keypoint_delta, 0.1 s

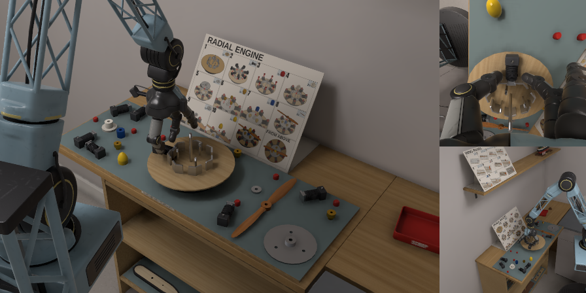R -140 847 1190, -1 100 2, 44 -1 90, 37, tips 0 -32 175, 30 109 169, 0 28 178, -30 107 170. Base. Camera 1844, 1 59 81, 100 -1 0

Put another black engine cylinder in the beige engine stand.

R501452499497499496502499503t500500500i500510492m500501500r500514490 B500500500
